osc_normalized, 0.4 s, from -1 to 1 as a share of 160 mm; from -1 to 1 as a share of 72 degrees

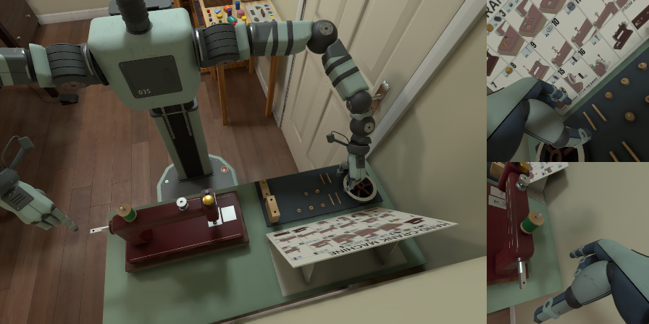R 464 -240 311, -1 0 -100, 75 66 0, 61, tips 13 -10 103, 13 90 104, 5 37 62, -8 34 55. L 450 532 102, -1 -18 -98, -100 3 0, 29, tips 13 -10 105, 13 -68 105, 5 -36 62, -8 -34 56. Base. Camera 750 114 849, -52 12 -85, 24 97 0

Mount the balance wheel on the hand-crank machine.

[0.000, 0.000, 0.000, 0.000, 0.000, 0.000, -0.51, 0.000, 0.000, 0.000, 0.000, 0.000, 0.000, 0.000, 0.000, 0.000, 0.000, 0.000, 0.000, -0.007, 0.440, -0.202, 0.006, 0.000, 0.011, 0.27, 0.000, 0.000, 0.000, 0.000, 0.000, 0.000, 0.000, 0.000, 0.000, 0.000, 0.000, 0.000, 0.000, 0.000, 0.000]
